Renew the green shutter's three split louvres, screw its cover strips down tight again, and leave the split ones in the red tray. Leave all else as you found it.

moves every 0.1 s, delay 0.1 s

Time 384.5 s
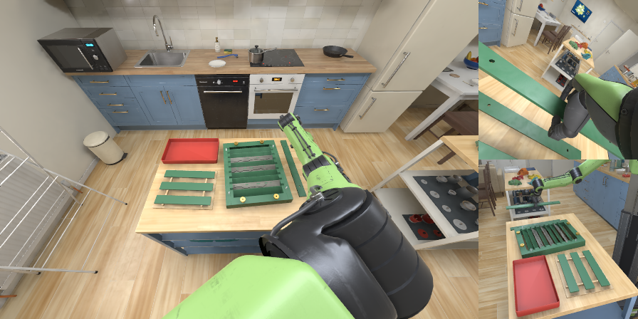C552 R583654397506600501599493510022t517522606i517571608m507545562r490543555e565600320 E465552

hold
hold
hold
R500503500e500503500
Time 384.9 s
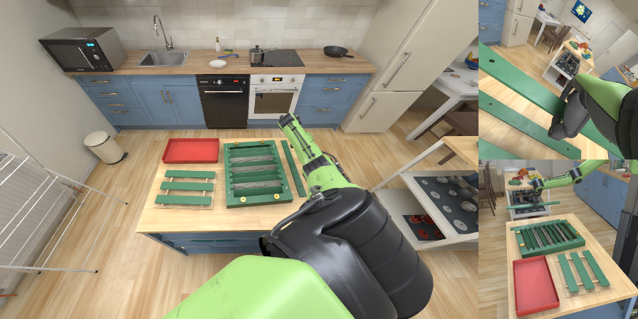C552 R583654397506600501599493510022t517522606i517571608m507545562r490543555e565600320 E465552

R499509500e500510500
R499517500e500518500
R499524500e499523500
R500529500e499525500
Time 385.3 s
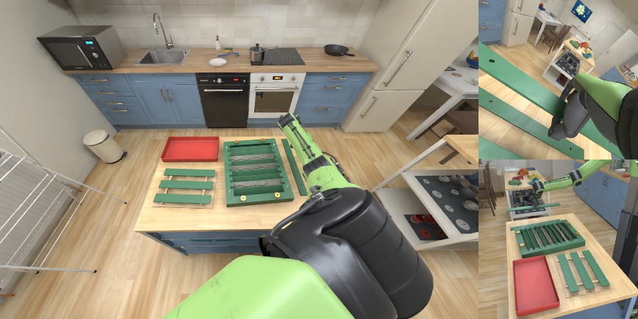C552 R583654397507600501599493510022t517522606i517571608m507545562r490543555e565600320 E465552

R500528500e499524500
R500525500e499523500
R499523501e499523500
R499522501e500523500
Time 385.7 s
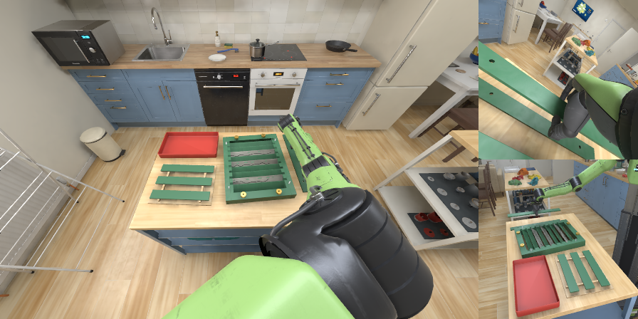C552 R583656397506600501599494510022t517522606i517571608m507545562r490543555e564600320 E465552

R499520500e500522500
R500514500e501519500
R500507500
hold
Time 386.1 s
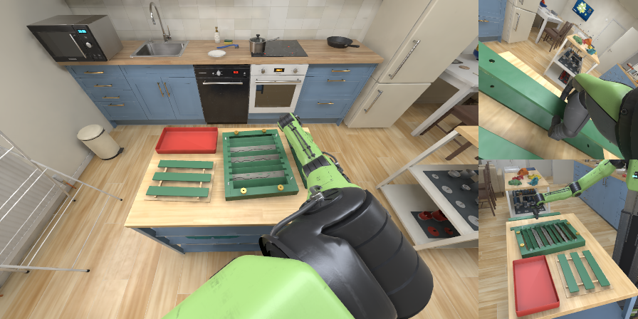C552 R583654397507600501599493510022t517522606i517571608m507545562r490543555e565600320 E465552

hold
hold
hold
R501513499500500501500
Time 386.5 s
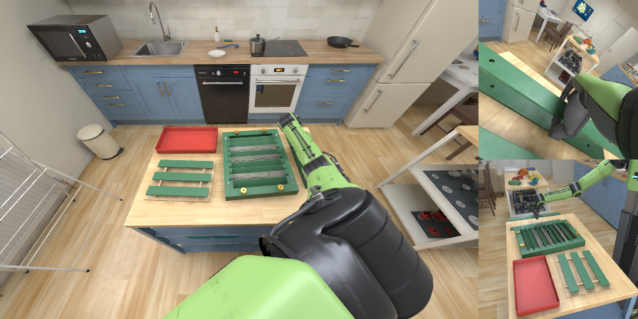C552 R583654397507600501599493510022t517522606i517571608m507545562r490543555e565600320 E465552

R502526498500501503500
R501532498499501504500
R500529500500500504500
R499523500500500503500
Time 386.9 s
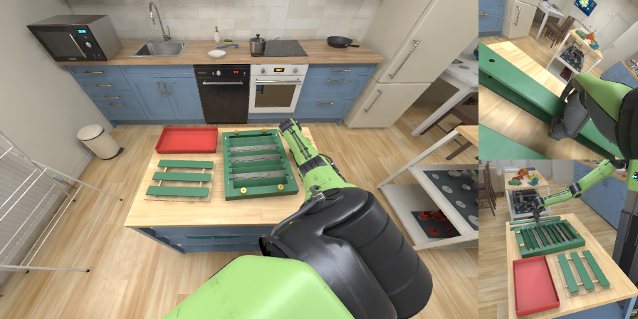C552 R583666396502600500600498510022t517522606i517571608m507545562r490543555e561601321 E465552

R500515500500500502500
R500508500500500502500
R500505500
hold
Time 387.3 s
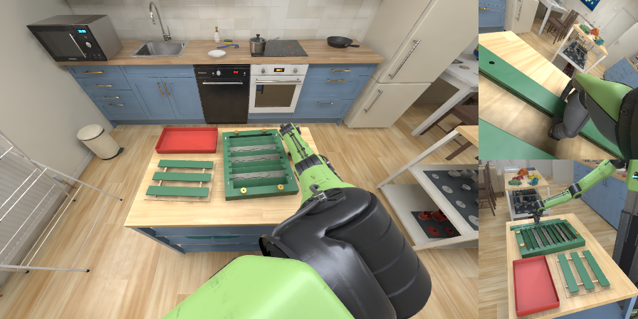C552 R583671396499600500600501509022t517522606i517571608m507545562r490543555e559601322 E465552

R500501500t500504499i501495499
Rt500501500i500498500
Rt500499500i500501500
Rt500497500i500502500
Rt499496500i500503499
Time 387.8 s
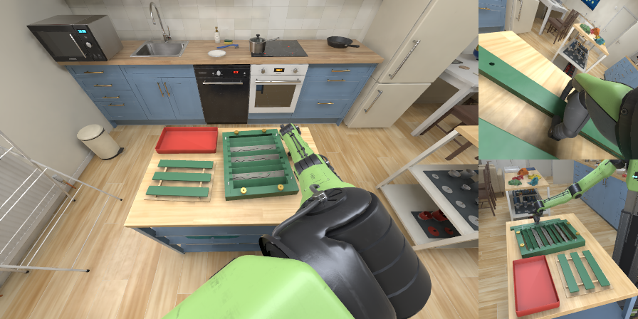C552 R583671397499600500600501510024t517520606i517573608m507545562r490543555e558601322 E465552

Rt498496501i499504500
Rt499497501i499504500m500499505r500498504
Rm500498507r500499505
Rm500499508r500500507
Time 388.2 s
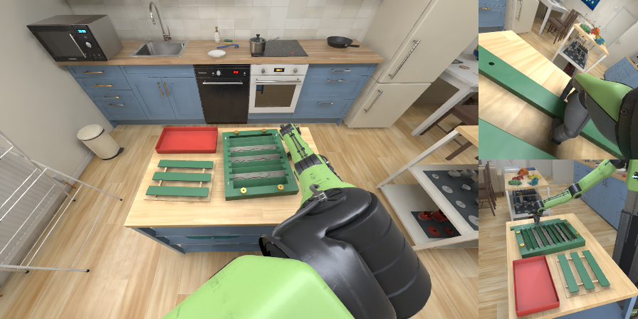C552 R583671396499600500600501510030t515516607i516578608m507544567r490541559e558601322 E465552

Rm500500506r500499506
Rm500500505r500499505
Rr500499503
hold
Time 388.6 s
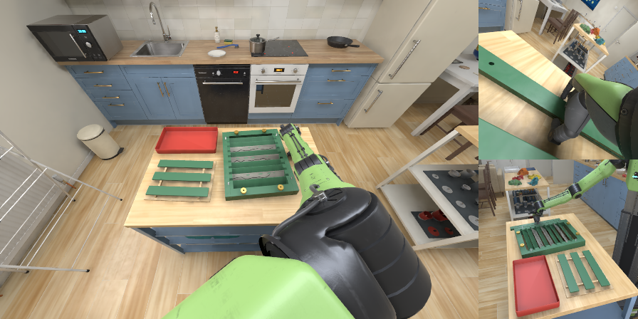C552 R583671396499600500600501510030t516516607i516578608m507543574r490541566e558601322 E465552

hold
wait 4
R500493500500501499500
R500486500499503498500
R500477500499505498500
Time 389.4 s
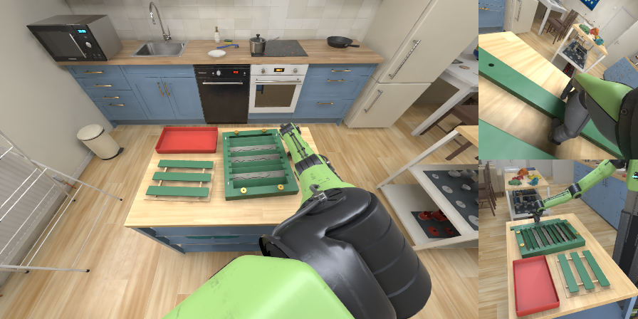C552 R583668396500600500600500508030t516516607i516578608m507543574r490541566e559600322 E465552

R499469500499506497500
R500460500498506497500
R500458500498506497500
R499471500499504498500
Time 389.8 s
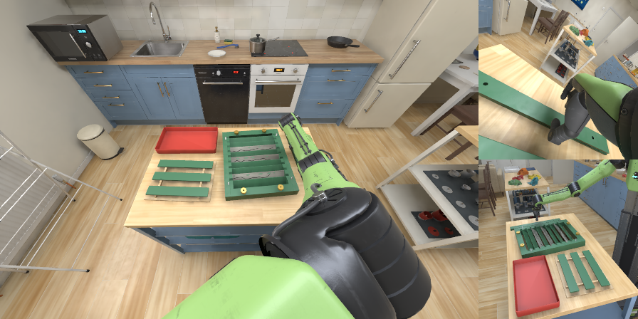C552 R583653397503600498600497499030t516516607i516578608m507543574r490541566e562597324 E465552

R500488499
R500499499499501500500
hold
hold
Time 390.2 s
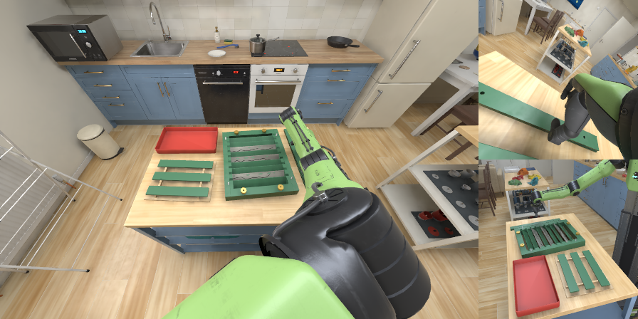C552 R583650396504600497600496497030t516516607i516578608m507543574r490541566e562596324 E465552

hold
Rt501498503i499503505
Rt502491512i498511514
Rt502482516i499521516
Rt499476512i500522509
Rt499482504
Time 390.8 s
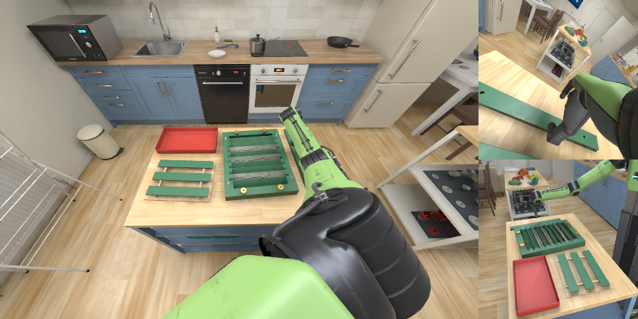C552 R583650396504600497600496497053t518502622i514597624m507543574r490541566e562596324 E465552

Rt498490500i501505499
Rt499496499
hold
R498500500500499500500t500505501i500496501
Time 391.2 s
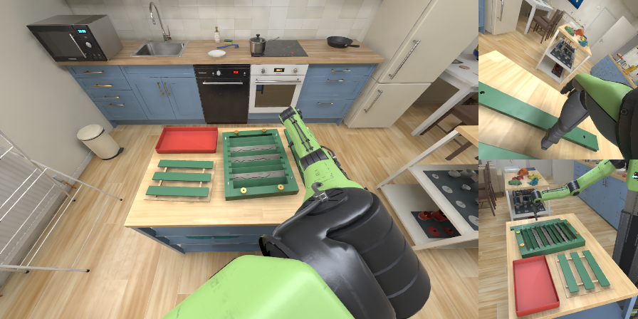C552 R583650396504600497600496497072t515488623i515606624m507543574r490541566e562596324 E465552

R489499498499495500500t500514502i500489502
R479499495497490500500t500515501i500489501
R470499492495486501500i500487500
R465499490494483501500i500489500
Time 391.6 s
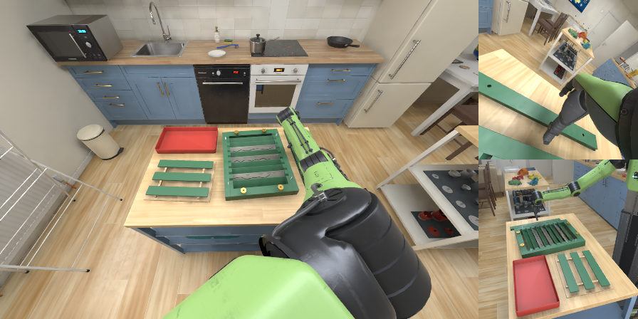C552 R577650395504600495600496507053t515500625i515594625m507543574r490541566e562600321 E465552

R462499489494482502500i500488500
R461499488494482502500t500502498i500488500
R462498489495481502500t500510500i500488500
R462499489496481503500t500512500i500488500
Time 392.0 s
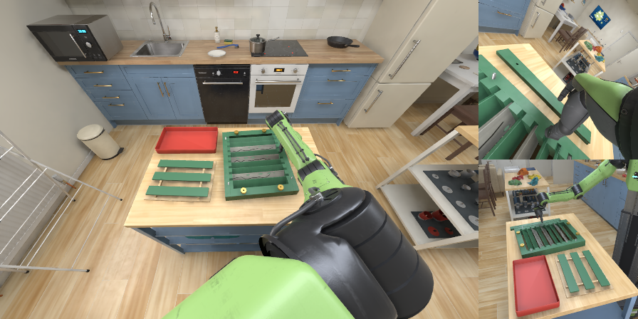C552 R562650390504599488595500533040t515506624i515578625m507543574r490541566e561605316 E465552

R462499489496482503500t500511500i500488500
R462499488496482503500t500510500i500489500
R462499488497481504500t500510500i500495500
R462499488497481504500t500510500i500496500
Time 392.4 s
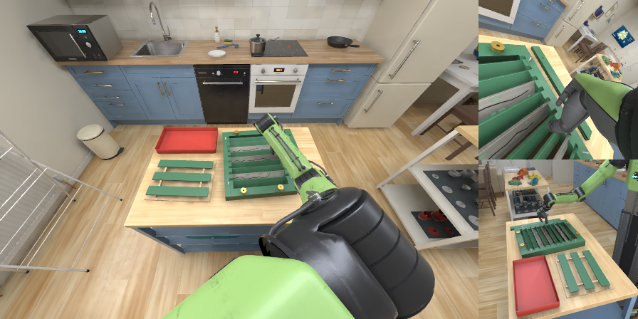C552 R547649385504599484582506557019t515520625i515564626m507543574r490541566e558610312 E465552

R462499489498481504500t500508500i500499500
R462499489498482504500t500503499i501494499
R462499489497482504500t500503500i500499500
R462499489497482504500t500502499i500498499
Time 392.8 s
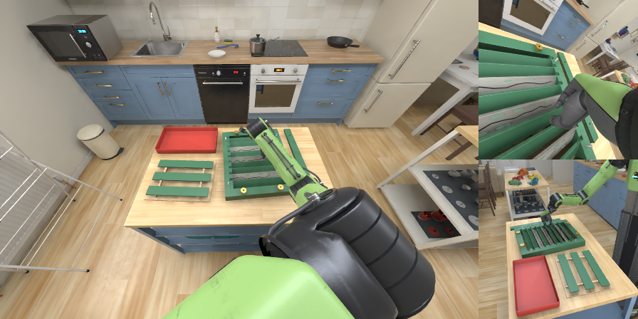C552 R531648380504598481563512576009t516528624i516560625m507543574r490541566e553615309 E465552

R461499489498481504500t500507499i500495499m500500499r500500499
R461499488498481504500t500501500i500501500m499500500r500499500
R461499488498481504500t500503499i500498499m499500499r500500499
R461499488498482504500t499499501i499504501m500500501r500500501
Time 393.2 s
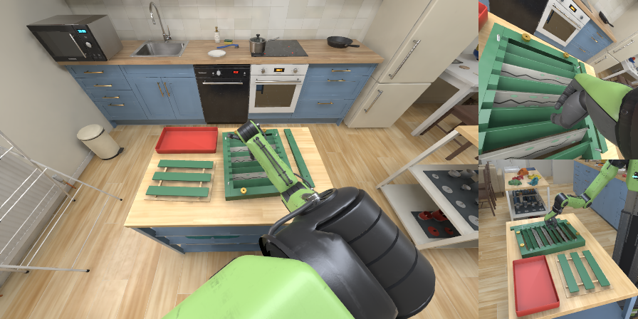C552 R516648375504598479540518590004t516532624i516558625m506543574r490540565e546619305 E465552

R461499488497482504500
R461499488497481503500
R461499488498481503500
R460499488498481504500i500501500
